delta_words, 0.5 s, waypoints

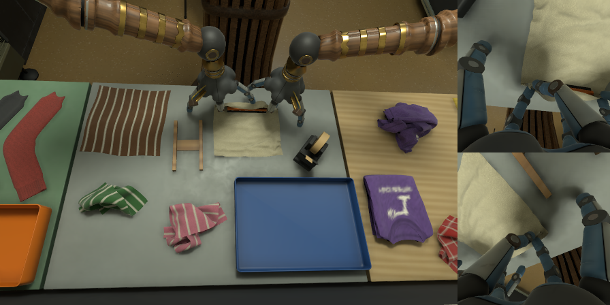R 24 758 492, 14 99 0, -11 2 99, 0, tips 0 -9 181, 116 0 177, 0 7 179, -115 0 177. L 215 757 490, -6 100 0, -53 -3 -85, 0, tips 0 8 179, 115 0 177, 0 -10 179, -115 0 177. Base. Camera 800, 6 93 37, 100 -7 0

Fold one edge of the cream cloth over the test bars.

R down 3 near 4 tipleft 1t500530479i500500499m500464472r500500500 L right 1 down 3 near 4 tipaway 0t500475483i500500500m500536473r500500500 B500499500
